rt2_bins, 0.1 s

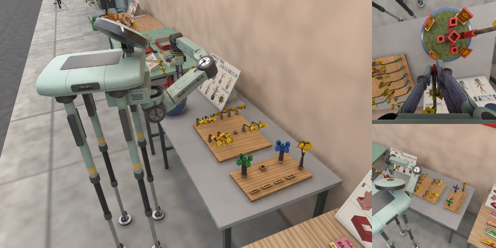R 386 435 270, 0 -5 -100, -12 99 -5, 11. Base. Camera 372 -1325 1070, 1 83 -56, 99 -7 -8

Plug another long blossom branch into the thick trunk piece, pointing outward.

0 117 138 129 127 129 138 255 128 128 128
